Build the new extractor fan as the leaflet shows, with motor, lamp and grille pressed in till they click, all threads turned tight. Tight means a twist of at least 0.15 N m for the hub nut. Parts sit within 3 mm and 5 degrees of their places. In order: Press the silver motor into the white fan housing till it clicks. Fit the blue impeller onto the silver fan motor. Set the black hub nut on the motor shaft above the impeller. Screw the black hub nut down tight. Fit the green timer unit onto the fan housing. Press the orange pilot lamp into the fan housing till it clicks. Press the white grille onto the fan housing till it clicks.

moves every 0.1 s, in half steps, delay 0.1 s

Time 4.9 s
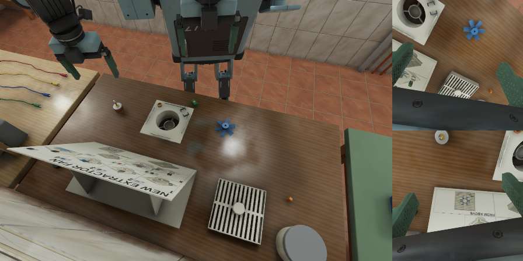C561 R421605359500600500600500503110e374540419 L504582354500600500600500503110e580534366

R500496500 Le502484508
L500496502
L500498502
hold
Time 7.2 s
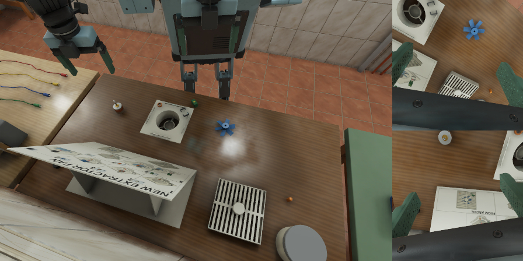C561 R419600361501600500600499504097e373537421 L505582354500600500600500503110e580531367

R458416552501496502470e481526558
R462416559501494502500e485526552
R469418565502494499500e488526549
R476424573503494501500e497510555
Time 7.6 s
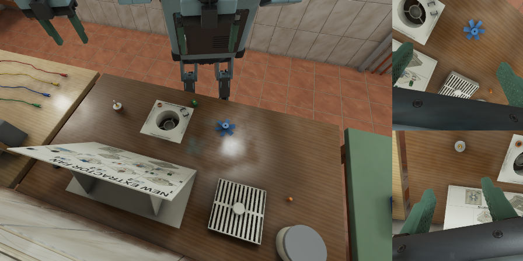C561 R410582373500600499600500508060e369544434 L505582354500600500600500502110e580531367

R481432582503494501500e513482576
R489458590503494501500e526470604
R494490594501494502500e529488611
R490534576501494502500e515522592
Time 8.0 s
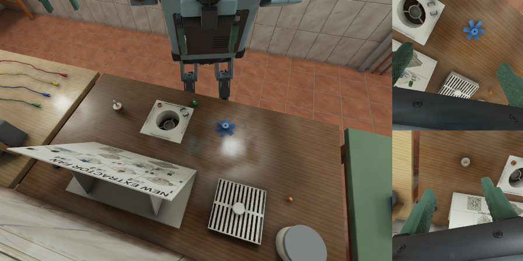C561 R407571390500600499599500512060e371543450 L505582354500600500600500503110e580531367

R482576549503494501500e507544570
R473596519503494501500e504542550
R466600495502494499500e503530531
R463598482500496500500e497528510
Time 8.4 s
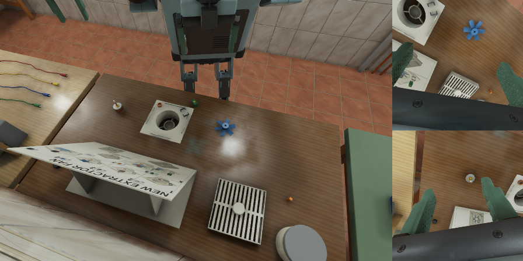C561 R402587399500600500599500516060e373550467 L504582354500600500600500503110e580531367

R464598473501496502500e489526493
R468598465501494502500
R470596460499494503500
R479596455499494503500
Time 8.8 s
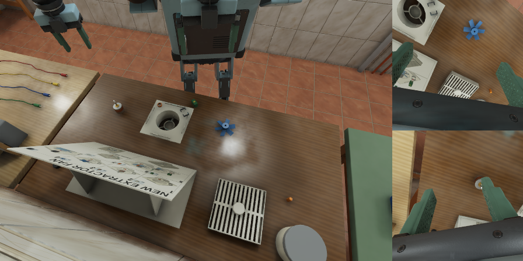C561 R395609393500600500598499520060e371555466 L504582355500600500600500503110e580531367

R490596450499494503500
R508592448498494501500
R530588448498494501500
R553576454500496500500
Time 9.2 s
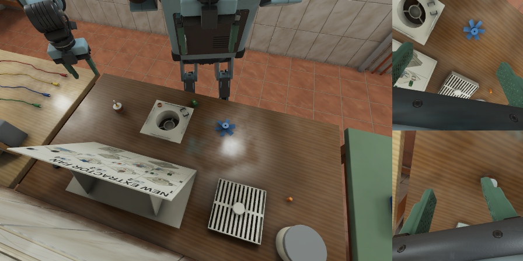C561 R395630382500600500597500525060e367559454 L504582354500600500600500503110e580531367

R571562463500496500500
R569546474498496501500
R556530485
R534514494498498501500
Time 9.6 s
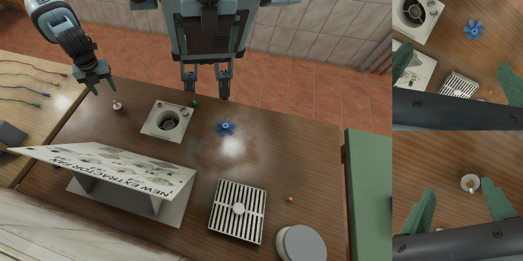C561 R409642375500600500596500528060e363569436 L505582354500600500600500503110e580531367

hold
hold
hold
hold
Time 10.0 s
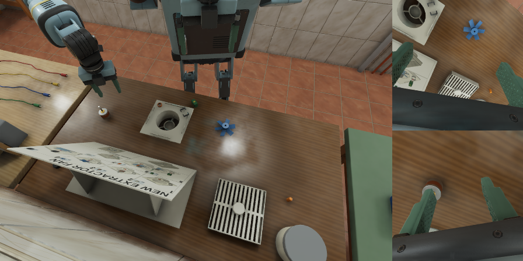C561 R412643375499600499596501528060e363571432 L504582355500600500600500503110e580531367

R472496483500512500500
R446494469500522500500
R441498467500522500500
R449504472500520500500
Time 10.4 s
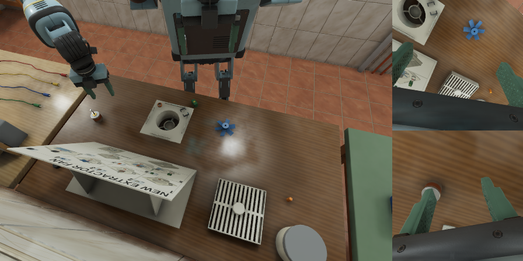C561 R404642370499600500598501518060e363571433 L505582354500600500600500503110e580531367

R470504483500512500500
R490502495
hold
hold
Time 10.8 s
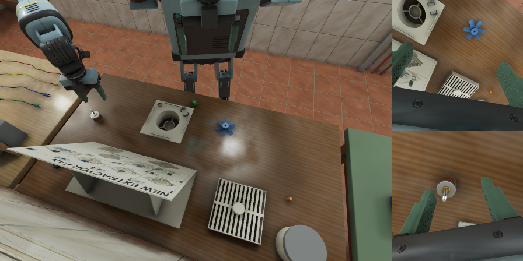C561 R399643367500600500599500511060e363571433 L505582354500600500600500503110e580531367

R483482489500506500500
R467470480500512500500
R468492482500512500500
R477524489500508500500
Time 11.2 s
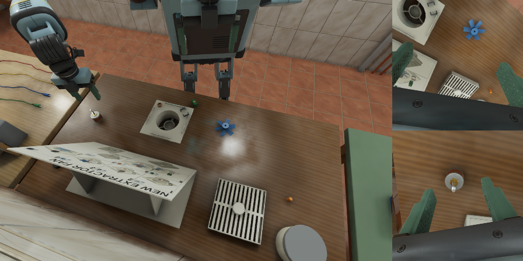C561 R394639365500600500600500506060e363570433 L505582354500600500600500503110e580531367

R489524493500504500500
R497508497
hold
hold
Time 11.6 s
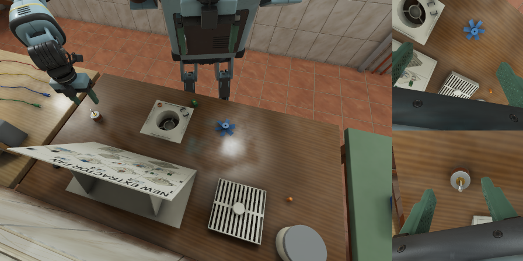C561 R392643363500600500600500503060e363571432 L504582354500600500600500503110e580531367

R500520494
R500540487
R501548485
R501546487
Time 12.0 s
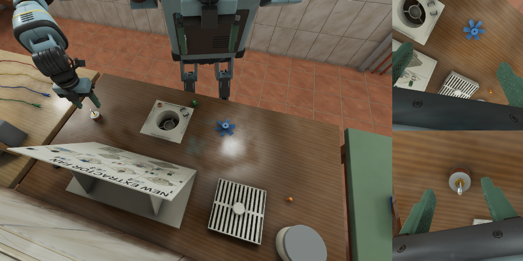C561 R392648362500600500600500503060e363573430 L505582354500600500600500503110e580531367

R501548491
R500546494
R499540498
R497530499
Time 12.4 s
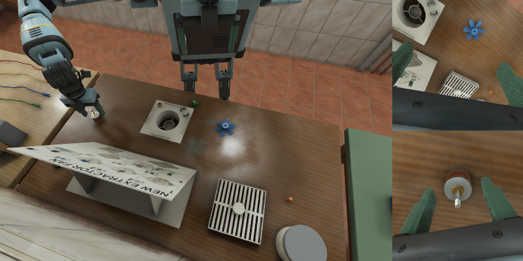C561 R392659360500600500600500503060e363577426 L505582355500600500600500503110e580531367

R500516500
R500506500
hold
hold
R500500500500500500460
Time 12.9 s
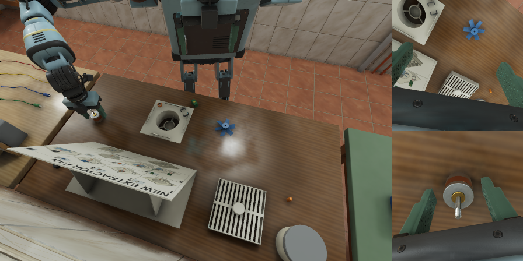C561 R392662360500600500600500503060e364578425 L505582355500600500600500503110e580531367

R500500500500500500460
R500500500500500500460
R500500500500500500464
hold
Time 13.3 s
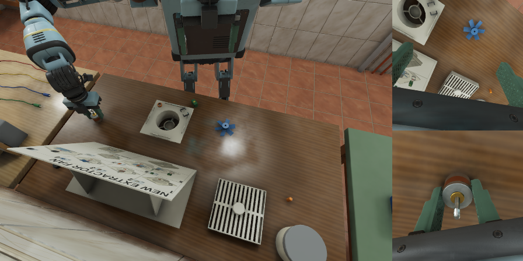C561 R392662359500600500600500503036e364578425 L505582354500600500600500503110e580531367

hold
R516466498500494500500
R537434495500486500500
R562428490500480500500
R586440485500474500500
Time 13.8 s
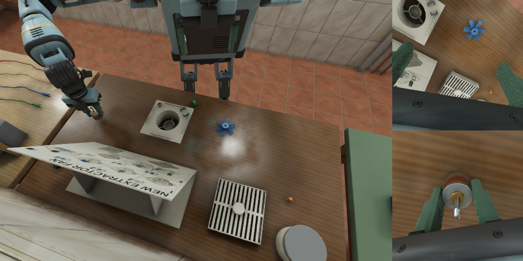C561 R396655359500600500600500508036e363577425 L504582354500600500600500503110e580531367

R598450483500470500500
R601458484502472499500e519534431
R605462484502472499500e526532420
R605466484500470500500
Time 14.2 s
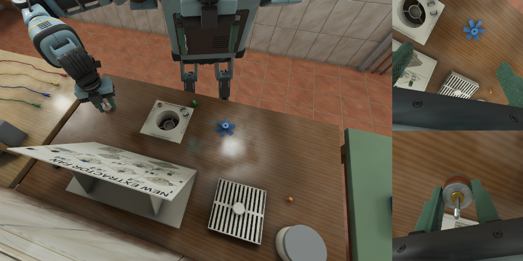C561 R416643356500600500596500529036e366583414 L504582354500600500600500503110e580531367

R607472484500470500500
R609474483499470498500
R609478483499472498500
R610488485502472499500
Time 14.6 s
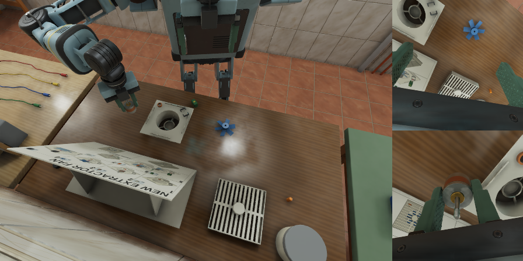C561 R439637353499600500587501550036e375591394 L504582354500600500600500503110e580531367

R606504486502470499500e575520415
R599518485500472500500e569502427
R569534489499478498500e549504454
R538540494499484498500e525514482
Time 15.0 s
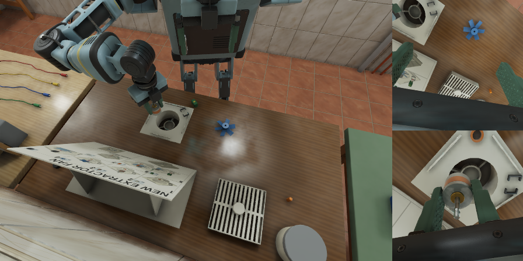C561 R462637349499600500574501567036e391595376 L505582354500600500600500503110e580531367

R513532500
hold
hold
hold
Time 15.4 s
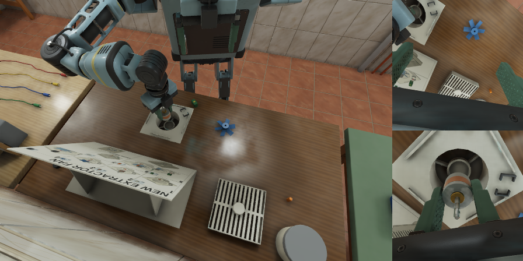C561 R467643349500600500569500573036e395597373 L504582355500600500600500503110e580531367

R504518499
R506536500
R504544500
R502544499
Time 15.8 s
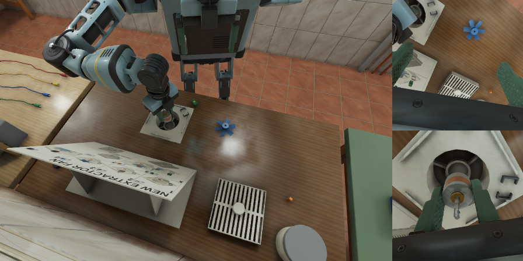C561 R468647349500600500569500572036e395599374 L505582354500600500600500503110e580531367

R502538499
R500530500
R500524500
R498520501
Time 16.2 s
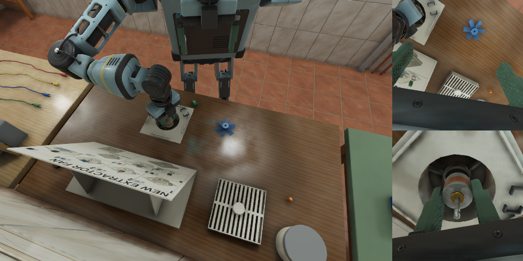C561 R468656348500600500569500572036e396603375 L505582354500600500600500503110e580531367

R498516501
R500516500
R500518500
R500518500
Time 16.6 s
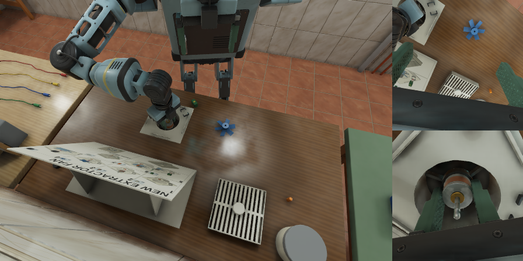C561 R468660348500600500569500572036e396605376 L504582354500600500600500503110e580531367

R500522500
R500526500
R501526502
hold
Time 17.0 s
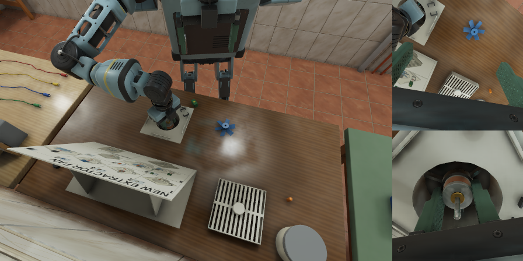C561 R468661348500600500569500572035e396605376 L504582355500600500600500503110e580531367

R501522502501500502500
hold
hold
R501504502
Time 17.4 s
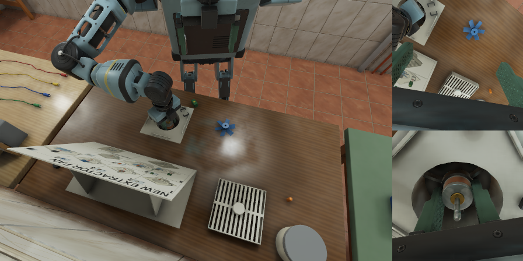C561 R468661348500600500569500572036e396605376 L505582355500600500600500503110e580531367

R501492502
R501488502
R500490500
hold
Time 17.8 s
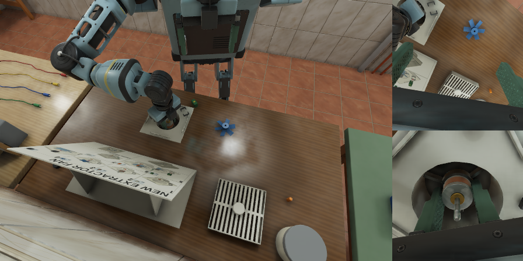C561 R468660348499600500569500572036e396605375 L505582354500600500600500503110e580531367

hold
R500504500
R500510500500500500510
hold
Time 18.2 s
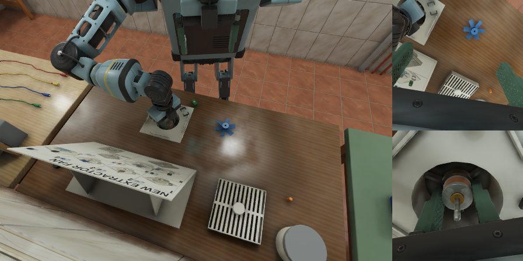C561 R468661348499600500569500572036e396605375 L505582354500600500600500503110e580531367

hold
hold
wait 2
R500462500 L533516486500500500460
R502422499500500500504 L566534471500500500460
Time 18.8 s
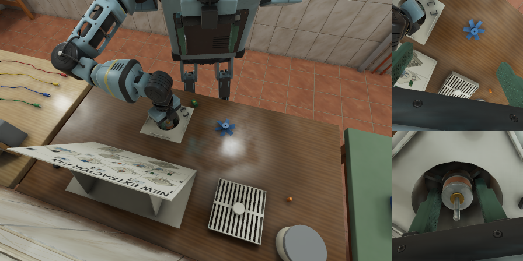C561 R468661348499600500569500572046e396605376 L505582354500600500600500503110e580531367

R510402498500498500500 L585544464500500500460
R519402499500494500500 L590550462500500500460
R551426498500490500500e540458457 L589554463500500500460
R584458496502488499500e570462442 L589556463
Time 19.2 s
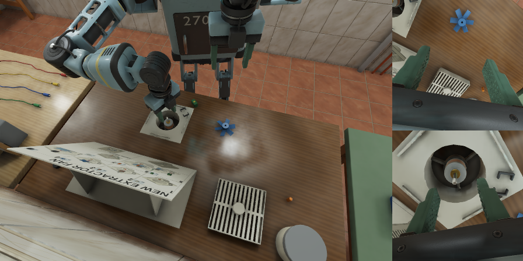C561 R470642348500600499567501574050e397597371 L521591347500600500600500503070e596538367

R603490496502486499500 L590556460
R606516499500486500500 L590556460e564538517
R606530497500486500500 L589554463e559534521
R602538498500486500500 L587554463e555534522
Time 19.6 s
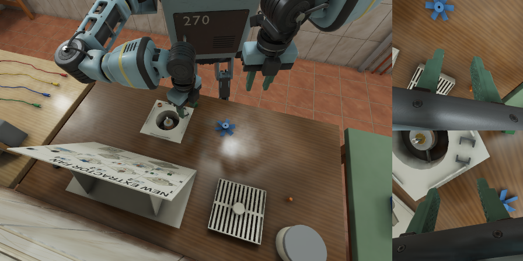C561 R490638348499600500560500580050e415594360 L541603339500600500600500503035e611547369

R600544499500486500500 L589556463e551538522
R596544499499486498500 L589556463e547536523
R580536498499490498500 L589556463
R558528500499492498500 L589556463
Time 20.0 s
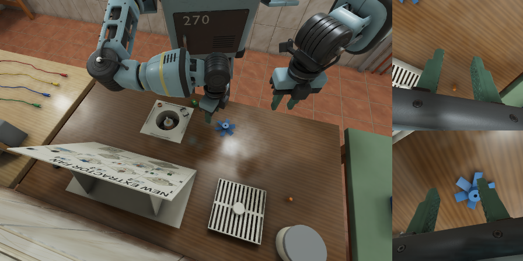C561 R512647347499600500551500586050e436598356 L560615330500600500600500503035e623555375

R532516499 L586556462
L586556462
L586556462e520526514
L587556463e515522512
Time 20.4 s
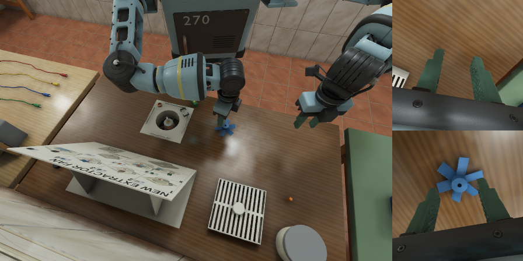C561 R520651347500600500548500588050e444599355 L580628322499600500600501503035e630563379

L589554463
L586554462
L585558464
L583552465499500498500
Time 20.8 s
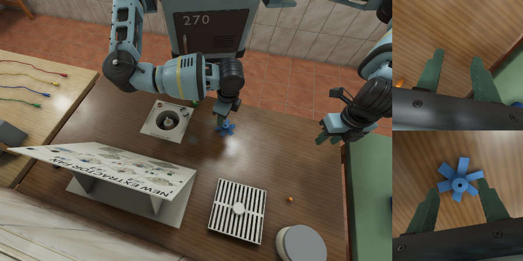C561 R520651347500600500548500588050e444599355 L599640314499600500600501503035e633569381

L568542470
L549532477
L525516486
L507504495
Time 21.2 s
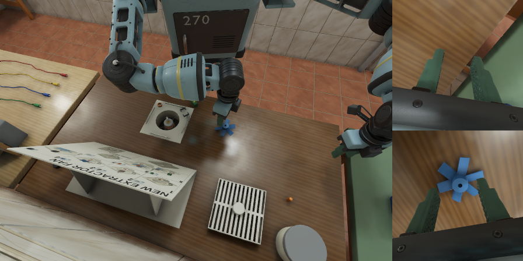C561 R520651347500600500548500588050e444599355 L614650307500600500600500503035e632575379

hold
hold
R507518497
R514536493
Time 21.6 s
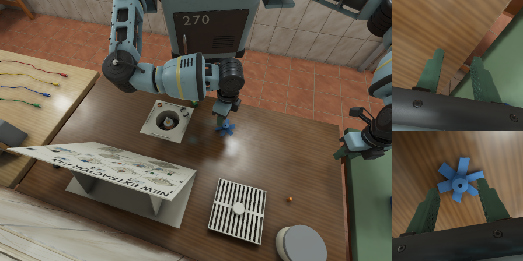C561 R520651347500600500548500588050e444599355 L615651307500600500600500503035e631576379

R512544493
R508542493
R503536497 L500500500
R502528499
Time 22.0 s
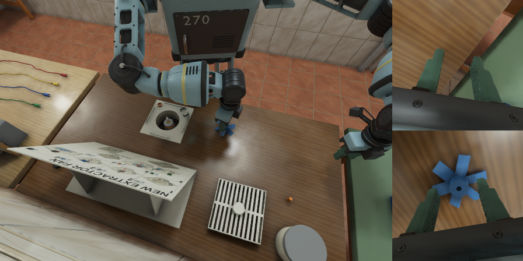C561 R523660345500600500548500588050e447603357 L615651307500600500600500503035e631576379

R500514500
R500504500
R500500500
hold
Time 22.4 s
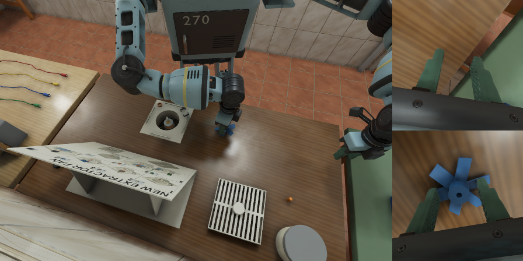C561 R523663345500600500548500588050e447605357 L615651307500600500600500503035e631576379

R500500500501500502460
R500500500501500502460
R500500500500500500460
R500502500500500500472
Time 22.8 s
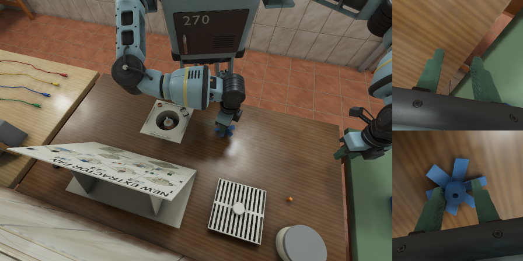C561 R523663345499600500548500588028e447604357 L615651307500600500600500503035e631576379

hold
hold
R489468500500502500500
R475434501500506500500
R453422500499508498500
